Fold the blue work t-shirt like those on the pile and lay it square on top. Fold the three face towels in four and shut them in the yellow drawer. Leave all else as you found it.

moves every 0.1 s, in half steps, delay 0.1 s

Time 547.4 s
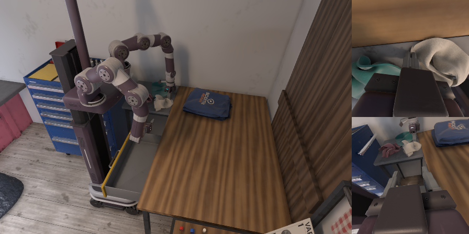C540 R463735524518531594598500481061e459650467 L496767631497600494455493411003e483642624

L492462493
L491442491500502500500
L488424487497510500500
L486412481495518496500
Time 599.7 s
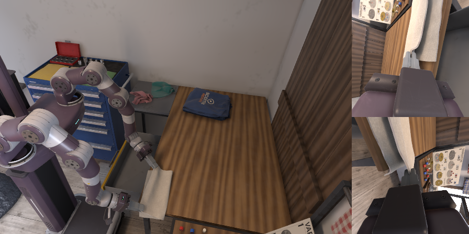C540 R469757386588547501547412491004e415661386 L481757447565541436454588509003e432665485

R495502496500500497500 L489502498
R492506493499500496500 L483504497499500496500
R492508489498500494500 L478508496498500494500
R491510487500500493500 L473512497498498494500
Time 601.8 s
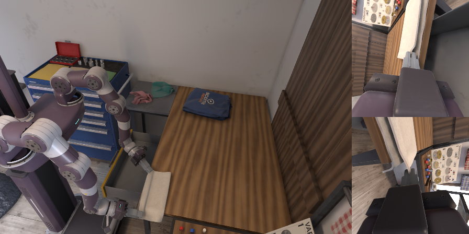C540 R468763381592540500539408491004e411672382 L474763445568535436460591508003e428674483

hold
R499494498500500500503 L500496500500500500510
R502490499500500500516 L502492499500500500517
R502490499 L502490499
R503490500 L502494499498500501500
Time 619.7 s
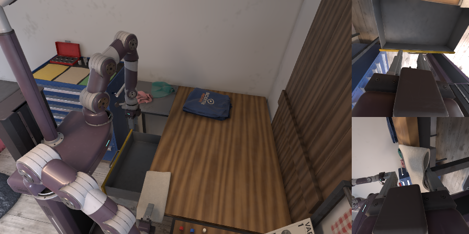C540 R478764387519521596496598479075e458685336 L444728502498600491472491405041e445602507

R495486486
R493486488500498500493
R496488488
R497492492502500499500
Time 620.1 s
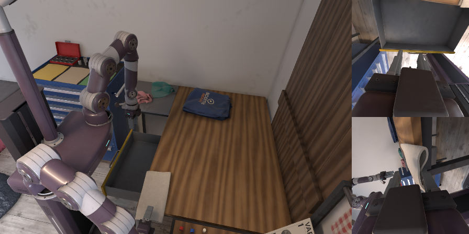C540 R478761384518522596496598479057e458682333 L444728502498600491472491405041e445602507

R496494495
R498494497
hold
R499498498500500500497
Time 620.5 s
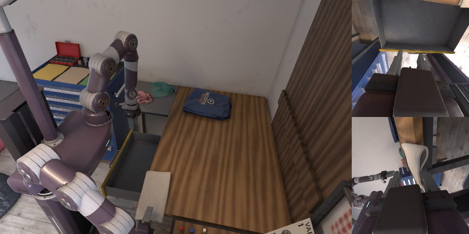C540 R478760383518521596496598479057e458681332 L444728502498600491472491405041e445601507

hold
hold
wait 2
R497502500500498500495
R497504500500496500477
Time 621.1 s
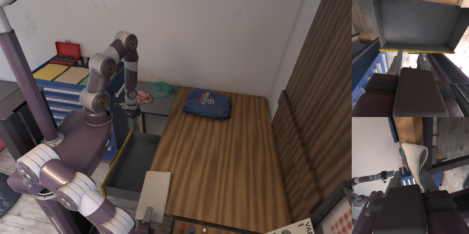C540 R478761383518521596496598479054e458681332 L444728502498600491472491405041e445601507

R496510498500494500500
R496516498500492500489
R498516497500494500500
R496516498500496500496
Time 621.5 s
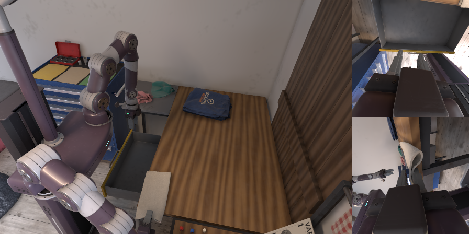C540 R477763383514521597497598479020e457684333 L444728502498600491472491405041e445601507

R497512500500498500500
R499506498
hold
hold
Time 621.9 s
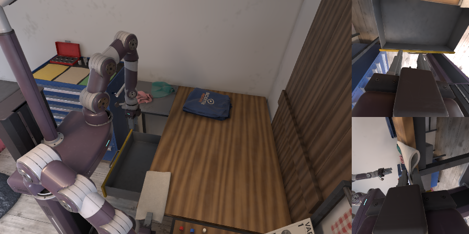C540 R477766383512521597497598480016e456688334 L444728502498600491472491405041e445601507

hold
R497498500500500500484
hold
hold
hold
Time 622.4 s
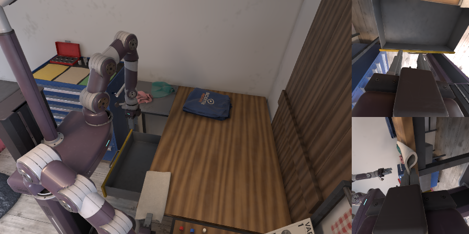C540 R477766382512521597497598479005e456688333 L444728502498600491472491405041e445601507

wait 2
R500492500
R501480504497500500500
R499464508493498500500
R500448510488498501500
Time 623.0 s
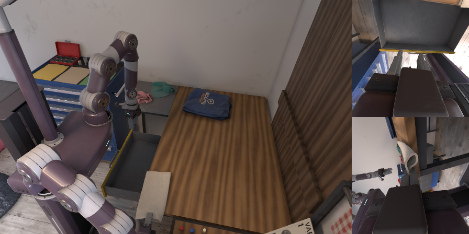C540 R477764383512522597497598478005e457685333 L444728502498600491472491405041e445602507

R501430514487498502500
R498414521484500502500
R497408527480500503500
R496408528480500503500
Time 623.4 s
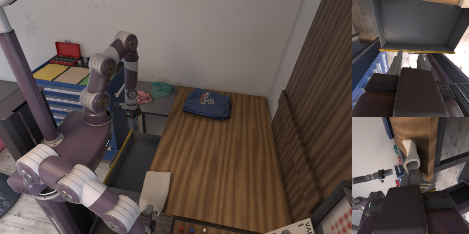C540 R478750386513532594496595468005e465663334 L444728502498600491472491405041e444602507

R491410529481500504500
R488408528479502505500
R483410525480502503500
R478410524482502503500
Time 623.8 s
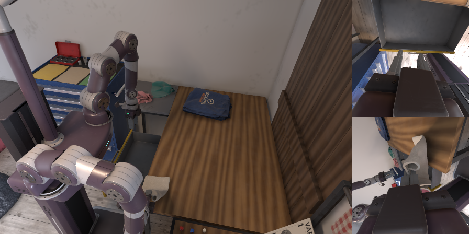C540 R476730393513548587493588452005e466633343 L444728502498600491472491405041e444602507

R470408527482502503500
R463412524484502505500
R457420516485502503500
R454428504488502504500
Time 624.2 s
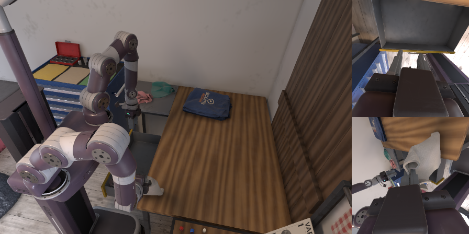C540 R470711398514561578489580440005e457607353 L444728502498600491472491405041e445602507

R453446483492500503500e435436503
R456462467496498501500
R469476468
R481488477498500501500
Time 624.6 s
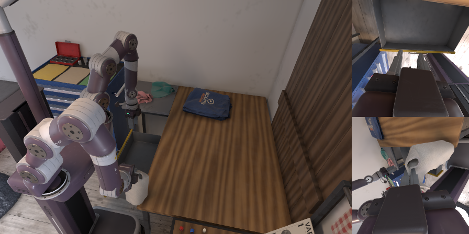C540 R461698396515566574488575435005e443592355 L444728502498600491472491405041e444602507

R490496490
hold
hold
R499498498
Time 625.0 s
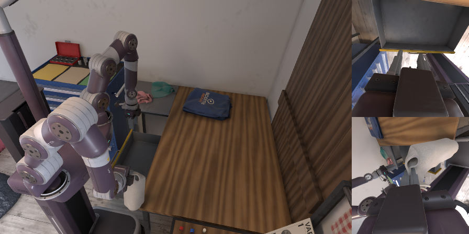C540 R458697393514567573488575435005e441590353 L444728502498600491472491405041e444601507

hold
B499504500
R499500498498500501500 B498511500
B497519500
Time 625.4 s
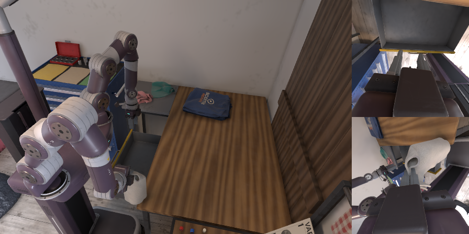C540 R458697393514566573488575435005e441590353 L444728502498600492472491405041e444601507

R498498507 B496527501
B494534501
B493541500
B492548500
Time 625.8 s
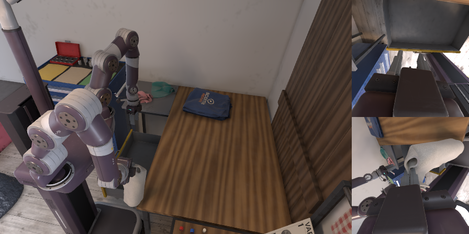C540 R459697405514567573487574434005e441590365 L444728514498600492472492404041e445601519

B491553501
B490558501
B489561501
B489565501
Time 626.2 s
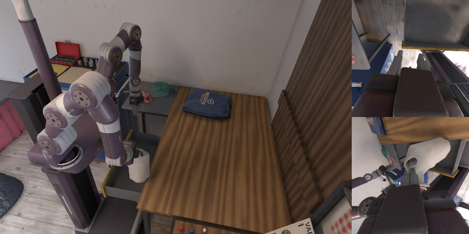C540 R459697428514567573488574434005e442590389 L445728537498600492472491404041e445601542

B489566501
B489567501
B489566501
B489565500
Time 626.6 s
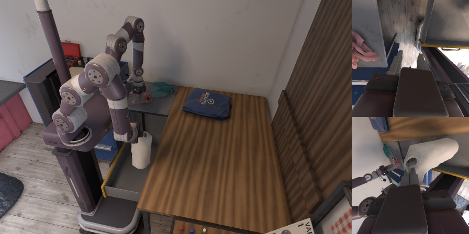C540 R460697459513567573488574434005e443590418 L445728567499600491472491404041e446601572

B489563500
B490558501
B491554501
B492550501
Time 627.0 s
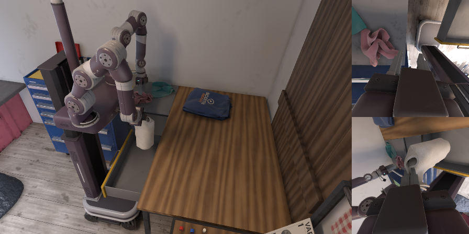C540 R461697487513567573488574434005e444590447 L446728596499600491472491404041e446601600

B492544501
B493536500
B495529500
B497521501
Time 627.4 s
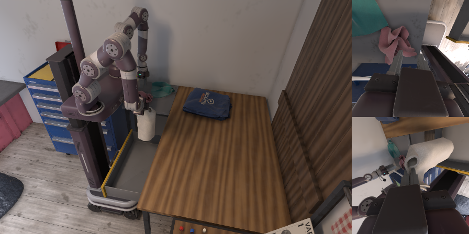C540 R461697508513567573488574434005e444590467 L446728616499600491473491404041e447601620

B498513500
hold
hold
hold
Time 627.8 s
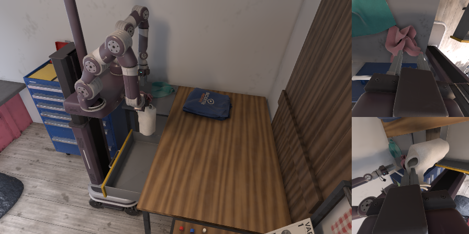C540 R462697514513567573488574434005e444590473 L446728623499600491473491404041e447601627

hold
hold
hold
hold
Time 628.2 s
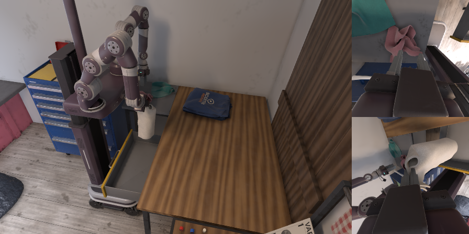C540 R462697513513567573488574434005e445590473 L446728622499600491473491404041e447602627

hold
hold
hold
hold
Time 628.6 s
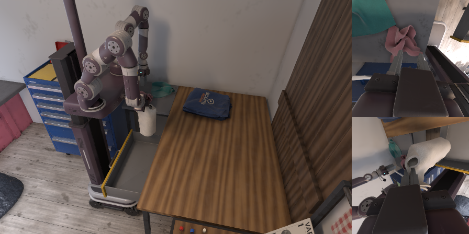C540 R462697513513567573488574434005e445590473 L446728622499600491473491404041e447602627

hold
hold
hold
hold
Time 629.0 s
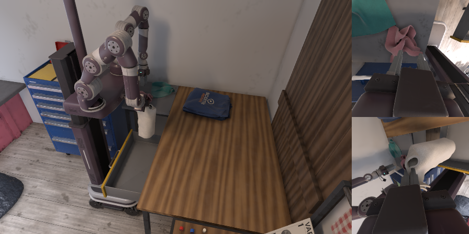C540 R462697513513567573488574434005e445590473 L446728622499600491473491404041e447601627

hold
hold
hold
hold
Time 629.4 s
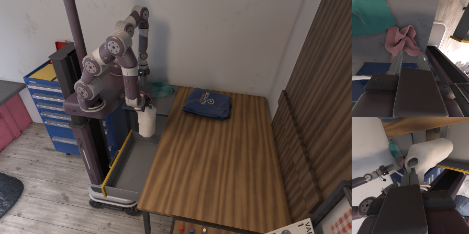C540 R462697513513567573488574434005e445590473 L446728622499600491473491404041e447601627

hold
hold
hold
hold
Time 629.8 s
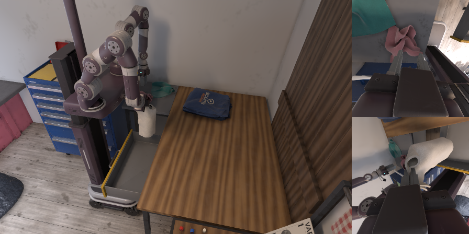C540 R462697513513567573488574434005e445590473 L446728622499600491473491404041e447601627

hold
hold
hold
hold
